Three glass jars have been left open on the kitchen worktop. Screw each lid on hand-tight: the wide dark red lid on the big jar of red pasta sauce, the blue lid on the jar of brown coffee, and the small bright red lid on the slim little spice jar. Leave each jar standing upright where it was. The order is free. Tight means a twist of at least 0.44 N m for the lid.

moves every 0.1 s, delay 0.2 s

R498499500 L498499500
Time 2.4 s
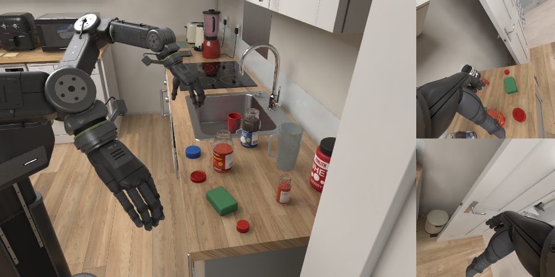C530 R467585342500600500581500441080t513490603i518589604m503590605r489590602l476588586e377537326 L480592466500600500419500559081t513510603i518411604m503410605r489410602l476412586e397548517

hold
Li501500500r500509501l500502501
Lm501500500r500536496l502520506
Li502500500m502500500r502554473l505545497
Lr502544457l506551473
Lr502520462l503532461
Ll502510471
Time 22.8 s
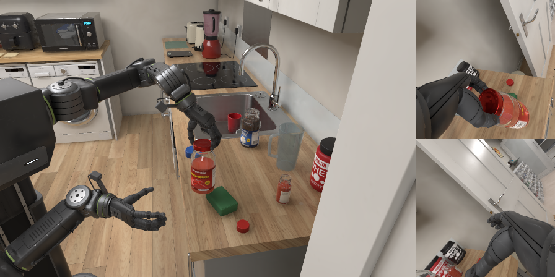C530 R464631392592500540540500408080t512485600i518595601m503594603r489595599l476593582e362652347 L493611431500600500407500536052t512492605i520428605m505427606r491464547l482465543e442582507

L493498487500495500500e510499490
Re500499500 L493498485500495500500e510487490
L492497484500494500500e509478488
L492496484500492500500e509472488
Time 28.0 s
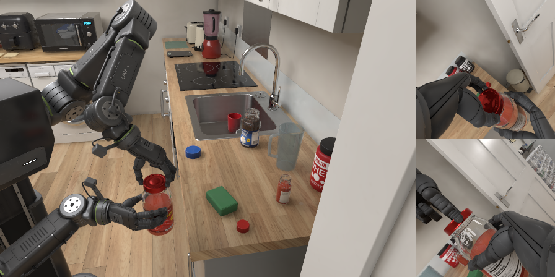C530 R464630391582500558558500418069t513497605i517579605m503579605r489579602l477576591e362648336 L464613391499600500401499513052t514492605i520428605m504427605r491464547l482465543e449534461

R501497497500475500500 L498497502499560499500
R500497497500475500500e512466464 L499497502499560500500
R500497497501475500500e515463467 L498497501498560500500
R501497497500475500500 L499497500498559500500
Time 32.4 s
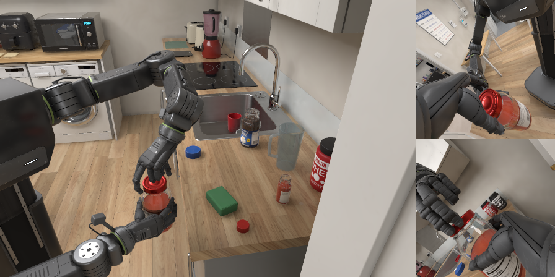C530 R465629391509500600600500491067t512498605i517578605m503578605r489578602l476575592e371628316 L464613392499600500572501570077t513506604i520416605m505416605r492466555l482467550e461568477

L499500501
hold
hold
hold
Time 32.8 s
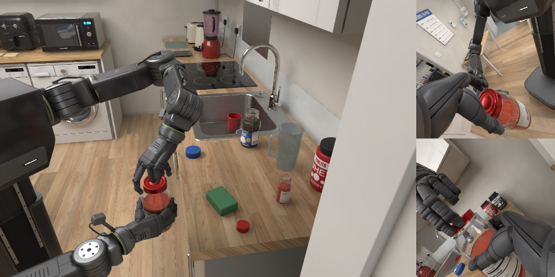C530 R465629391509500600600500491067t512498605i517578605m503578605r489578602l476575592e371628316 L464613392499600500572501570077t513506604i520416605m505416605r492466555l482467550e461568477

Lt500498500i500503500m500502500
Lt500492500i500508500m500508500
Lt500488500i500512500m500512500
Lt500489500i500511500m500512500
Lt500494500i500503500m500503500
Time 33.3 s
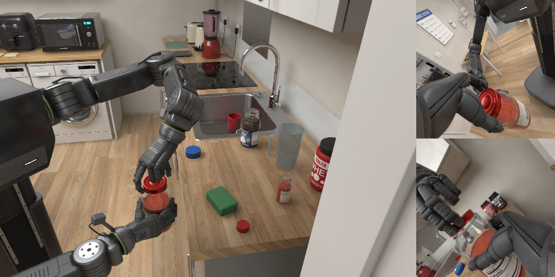C530 R465629391509500600600500491067t512498605i517578605m503578605r489578602l476575592e371628316 L464613392499600500572501570062t513498605i520424605m505423605r492466555l482467550e461568477

Lt501484499i499506500m500507499r500500498l500500498
Lt502470496i499513500m500513498l501500498
Lt502467494i499516499m500516497r500500497
Lt502465491i499521497m500521495l501499498
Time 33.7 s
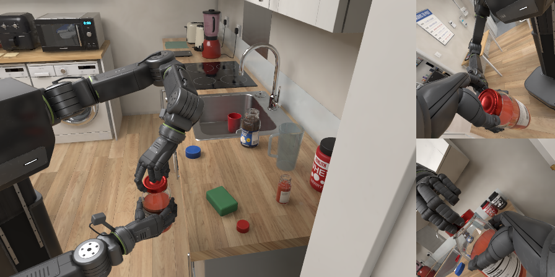C530 R465629391508500600600500492067t513498605i517578605m503578605r489578602l476575592e371628316 L464613392499600500572501570054t513493605i520427605m505426605r492466554l482467549e461568477

Lt502467492r500500498
Lt502468492i498519497m499519496r500500498l500500498
Lt501475496i498514499m499515498r500500498l500500498
Lt500482498i498510500m500510499r500500498
Lt500490499i499506500m500506499r500500498l500500498
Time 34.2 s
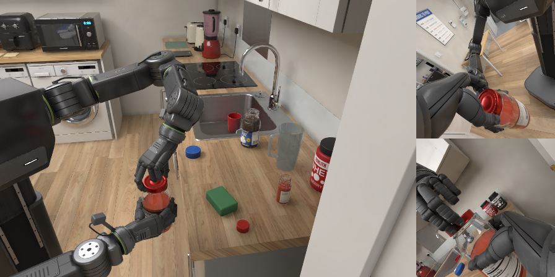C530 R465629391509500600600501491067t513498605i517578605m503578605r489578602l476575592e371628316 L464613392499600500572501570052t513493605i520429605m505427605r492466551l482466545e461568477

Lt500499500i499502500m501502500r500500498
Lt500490499i499506499m500507499r500499499l500499499
Lt501475497i499513499m500514498l500499500
Lt503461490i499520497m499521495r500498500
Lt503459489i498521497m500521495r499499499
R498498500500498499500 L498499500500504499500t503459488i498522497m500522495l500500499
R498498500501494499500t502540497m502488499r499493501l501500500e503505508 L498499500500511500500i498522496r500499499e503496489
R499498500501490499500e506507512 L499499500500518500500r500499499
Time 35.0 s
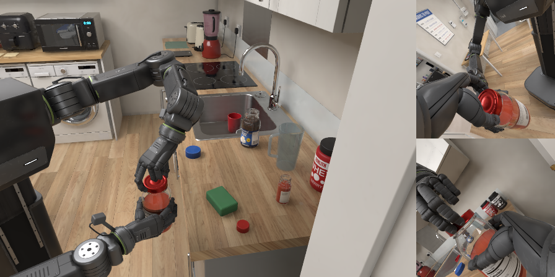C530 R465629391508500600600500492067t513498605i517578605m503578605r489578602l476575592e371628316 L464613392499600500572501570052t513492605i520429605m505427605r491465548l482465544e461568477

R499498499501488500500 L499499500500522500500i498523496l500499499
R499498499500488500500 L499499500500520500500t496460487
L498499500500514500500t491460488
Re504501506 Lt486460488i500524496
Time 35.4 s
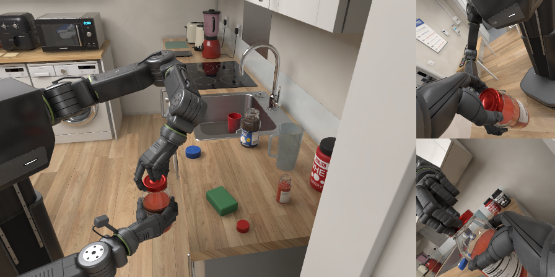C530 R465629391498500600600500502067t512498605i517578605m504578605r489578602l477575592e373629319 L465613392499600500584501555050t524492604i519428605m503429605r491464547l482465543e463567472

Lt483460488
Rt503539497i500477499r500493500l500498501 Lt481460487
Lt480460487
Rt502531499i500481500m500490499r501495500
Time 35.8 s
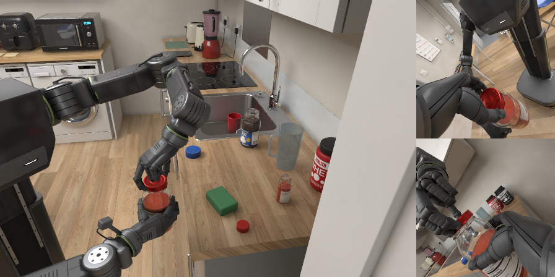C530 R465629391495500600600500505067t512498605i517578605m504578605r489578602l477576592e373630320 L465613392499600499587501549049t526491604i517428605m502430605r491464547l481464542e463567471

R498499499t501512501i500493501m500496500r500498500l499500500 Lt480461487i502523496m504518495
Rt500499500i501500500m500501500r500501500l500501500
Ri501501500r500501500l500502499 Lt482462488i502522497
Rt499498500i501501500m501502500r500503500l500504499 Lt492462489i499518498
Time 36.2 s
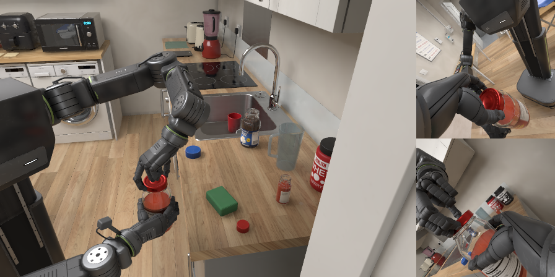C530 R465629391496500600600500504068t513498605i516579605m503579605r489578602l476574592e373630320 L465613392499600500587501549050t522492604i518428605m502429605r491464547l481464542e463568471

Rt500498499i500501500m500502500r500503500l500504499 Lt503464491i497516498
Rt500495499i500504501m500505501r500504500l500506498 Lt510466493
Rt500489495i500512497m500513498r501511499l500512493 L499496499t513466493m497523494
Rt500489495i500514495m500516496r501514497l500511494 Lt514465493
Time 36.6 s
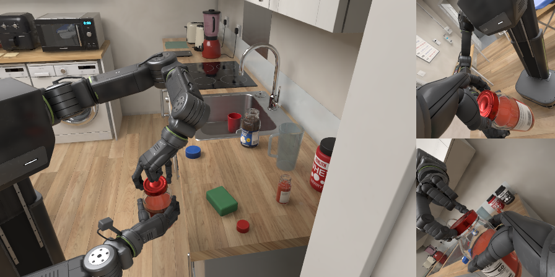C530 R465629391493500600600500507075t512495605i517583605m504583605r488582602l476579590e374630320 L464614393499600500588501547049t498490602i523432605m509426606r491464547l481464542e463568471

Rt500493497i500512495m500509497 L498496500500500499500t513464492i496515498
Ri500503498m500502499r500504498
Ri500498500m500498500l500503498 Lt511463491i496516497m498521495
Ri500496501r500499500l500503498
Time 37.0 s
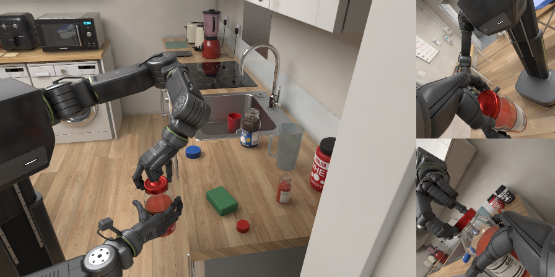C530 R464629391493500600600500507080t512484600i517597601m504597602r489595600l477588586e374630320 L465614392499600500588501547051t505493604i522431605m507427605r491464547l481465542e463568471

Rl500503498
Rt501501500l499503498
R498500500
hold
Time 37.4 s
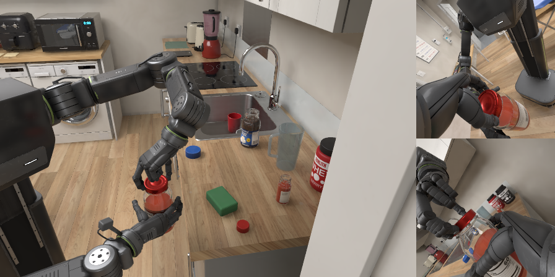C530 R465629391493500600600500507080t512484601i517594601m504595602r489595599l477592583e374630320 L465614392499600500588501547052t511494604i521431605m506428605r491464547l481464542e463567471

R498501500
R498500498 L499497501500499500500
R499499485 L505496510500494500500t505461490m499519495
R500497469500501500500 L512494521500487499500
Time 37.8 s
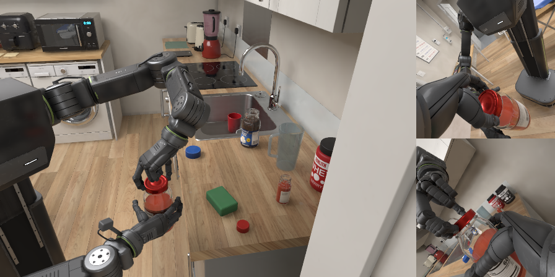C530 R465630391493500600600500507080t513485601i517594601m504595602r489595599l476593582e374630321 L465614392499600500588501547052t511494604i521431605m506428605r491464547l481464542e463567471

R499497459500506500500 L519492531500482499500
R495498458500512500500 L522491537500478499500
R488499461500518500500 L523491539500477500500e483507536
R482501464500521500500 L524489539501476500500
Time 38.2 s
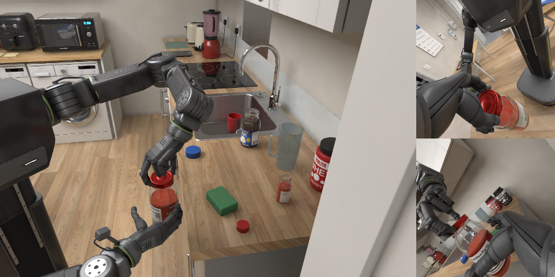C530 R465629383495500600600500505080t513485601i517594601m504595602r489595599l476593582e372630318 L469613398500600500582500557052t513493604i520430605m505428605r491464547l481464542e461569477

R476502468500522499500 L524488538501477500500
R472503471500522499500 L524489538501477500500
R469503474501523499500 L524491539500476500500
R468503477501523500500 L525492540500476500500
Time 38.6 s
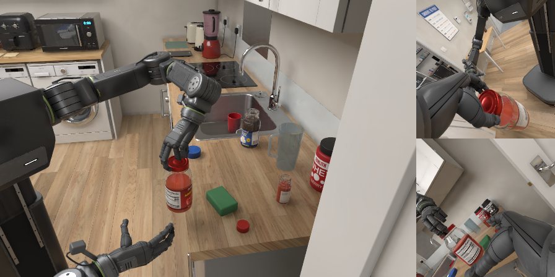C530 R461630370518501598598500482080t513485601i517594601m504595602r489595599l476593582e359631310 L478610411499600500563501577052t513493604i520430605m505428605r491464547l481464542e455572490

R467503478501522500500 L524493541500476500500
R467503478500522500500e462494487 L522494540501477499500
R467503478500522499500e462498493 L521497541501477499500
R467504479500522500500e464502497 L520499541501477499500
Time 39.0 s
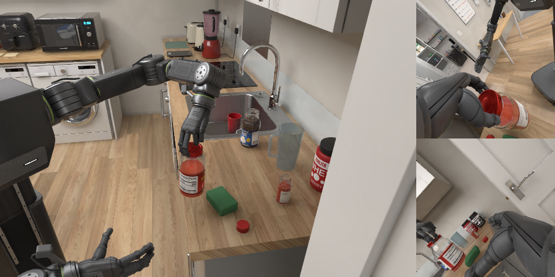C530 R451631361547500588588500453080t513485601i517594601m504595602r489595599l476593582e340628301 L488608427499600499536501593052t513493605i520430605m505428605r491464547l481464542e448578501

R467504479501522500500e466503500 L520501542501476500500
R468504480501522500500 L519502542501476500500
R472503481500520499500 L517504542501476500500
R477502485500517499500 L516505543500476499500
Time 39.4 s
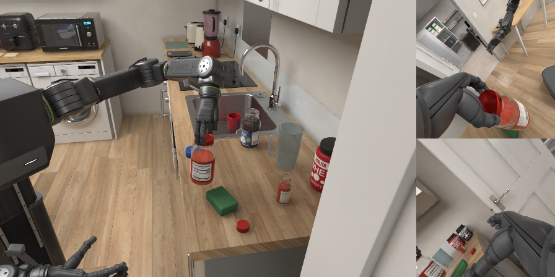C530 R441633354566501575575500434080t513485601i517594601m504595602r489595599l476593582e330628300 L495609439499600499512501599052t513493605i520430605m505428605r491464547l481464542e443582506

R485501490500511499500 L515507543500477499500
L515507543501477499500
L515507542501477499500t502462490i498518497m501519495
L516508542501476500500
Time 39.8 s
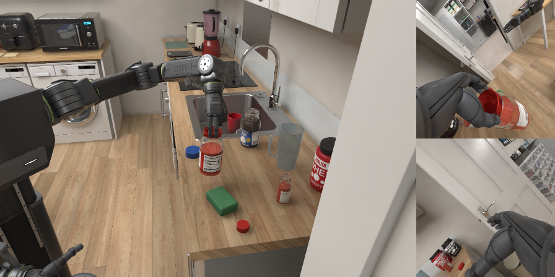C530 R434634347581500559559500419080t513485601i517594601m504595602r489595599l476593582e322629302 L502612456499600499481501598052t513493605i520430605m505428605r491464547l481464542e436588512

R498500500 L515511541501476500500
L514514540501476499500
L511518534501479499500
L508520527500482499500
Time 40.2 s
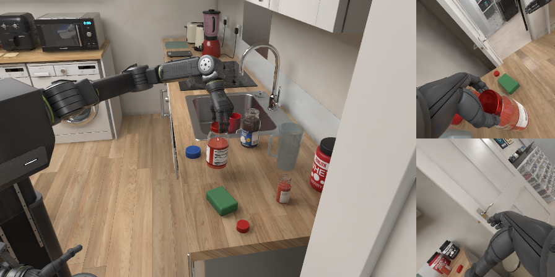C530 R434634347581500559559500419080t513485601i517594601m504595602r489595599l476593582e322629302 L507616468499600499457500590052t513493604i520430605m505428605r491464547l481464542e432590514

L505520517500488499500
L502517509
L500514503
L499511500
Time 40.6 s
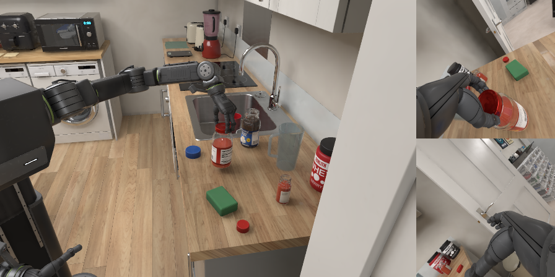C530 R433634348581500559559500419080t513485601i517594601m504595602r489595599l476593582e322630302 L511623479499600499438500579052t513493604i520430605m506428605r491464547l481464542e428592516

L498506499
hold
hold
L498498500
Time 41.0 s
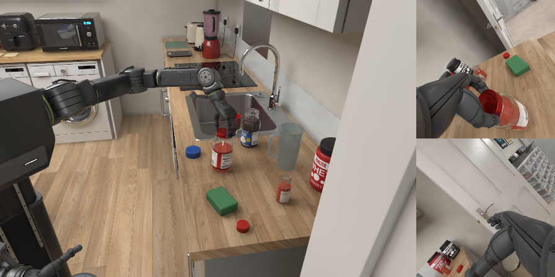C530 R433634347581500559559500419080t513485601i517594601m504595602r489595599l476593582e322630302 L512629480500600499437501577052t513493604i520430605m506428605r491464547l481464542e427592516

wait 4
R499500500
hold
hold
hold
L498500500t502469494i498515498m500515497
Lt501488499i499506499m500506499
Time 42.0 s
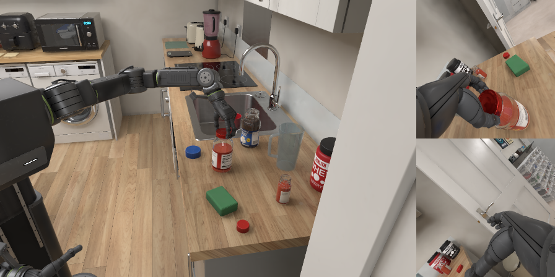C530 R434634347581500559559500419080t513485601i517594601m504595602r489595599l476593582e322630302 L512629479500600499437501578052t513493604i520430605m506428605r491464547l481464542e427592516

L498499500t500501500i500499500m500499500
R499499500 Lt500501500i500499500m500499500
Lt500501500i500498500m500498500
Lt500501500i500498500m500498500
Lt500504499i500495500m500495500r500500501l500500501
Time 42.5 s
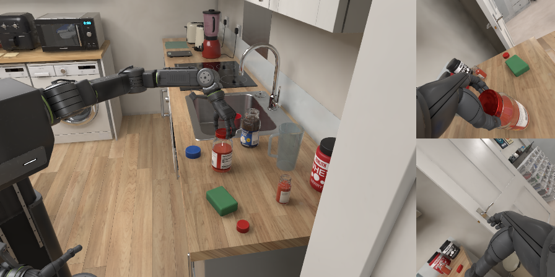C530 R434634347581500559559500419080t513485601i517594601m504595602r489595599l476593582e322630302 L512629479500600499437501578056t513496604i520428605m506426605r491464547l481464542e427592516

Lt499509499i499490500m500490500r500502503l500501503
Lt499511499i499489500m500488500r500503504l501503503
L499499499t500506500i500493500m500493500r500501504l501503504
Lt500501501i500499500m500499500r500500503l501501504
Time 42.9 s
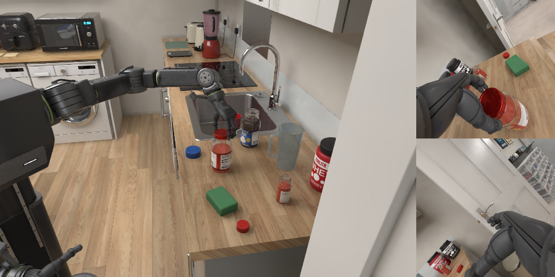C530 R434634348581500559559500419080t513485601i517594601m504595602r489595599l476593582e322630302 L512629480500600499437501578071t513503604i520420605m506418605r492465549l481465544e427592516

Lm500502500r500500503
Ll500500502
L498498500r500500502
Ll500500501
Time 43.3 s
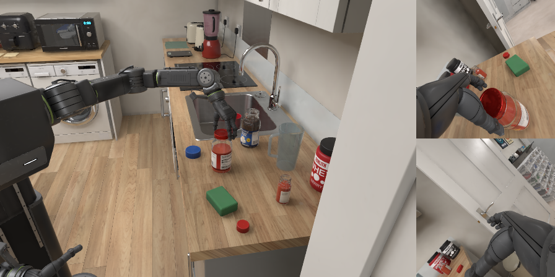C530 R434634347581500559559500419080t513485601i517594601m504595602r489595599l476593582e322630302 L512629479500600499437501578078t512506604i520416605m506415605r492466553l482467549e427592516

L498497500r500500501
L499496500
L499489498
L499481495
L501480480500497500500
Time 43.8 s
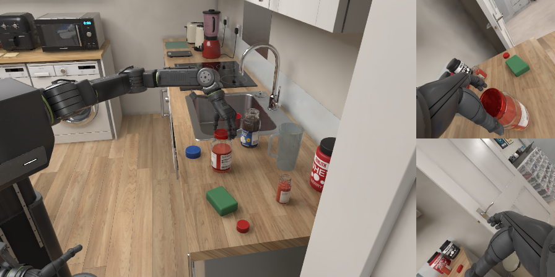C530 R434634348581500559559500419080t513485601i517594601m504595602r489595599l476593582e322630302 L512628479500600499437501578077t512506605i520417605m506416605r492466555l482467550e427592516

L505485463501494500500
L507497448500491500500
L509508441500489500500
L508516439500488500500
